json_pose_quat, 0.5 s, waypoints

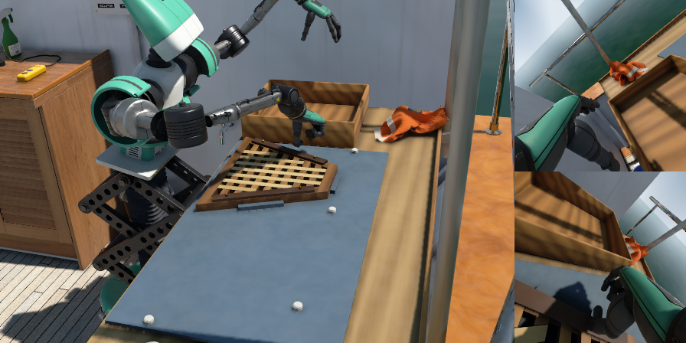R 521 36 907, 0 0 -100, 44 90 0, 17, tips 17 25 106, 17 70 108, 6 44 74, -10 40 66, -21 39 59. L 462 473 1101, 0 0 -100, -100 0 0, 96, tips 15 12 123, 21 -106 124, 4 -106 125, -12 -107 122, -28 -104 102. Base. Camera 923 -1483 1677, -31 82 -48, 95 32 -6
{"right": {"position": [0.521, 0.036, 0.907], "rotation": [0.001, 0.226, 0.974, 0.002], "gripper": 0.017, "thumb": [0.017, 0.025, 0.106], "index": [0.017, 0.070, 0.108], "middle": [0.006, 0.044, 0.074], "ring": [-0.010, 0.040, 0.066], "little": [-0.021, 0.039, 0.059]}, "left": {"position": [0.462, 0.473, 1.101], "rotation": [0.001, 0.708, -0.707, 0.000], "gripper": 0.096, "thumb": [0.015, 0.012, 0.123], "index": [0.021, -0.106, 0.124], "middle": [0.004, -0.106, 0.125], "ring": [-0.012, -0.107, 0.122], "little": [-0.028, -0.104, 0.102]}, "base": [0.000, 0.000, 0.000]}

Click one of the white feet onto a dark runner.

{"right": {"position": [0.634, 0.086, 0.904], "rotation": [0.000, 0.344, 0.939, -0.001], "thumb": [0.017, 0.024, 0.106], "index": [0.017, 0.069, 0.107]}, "left": {"rotation": [0.002, 0.707, -0.707, 0.000]}}
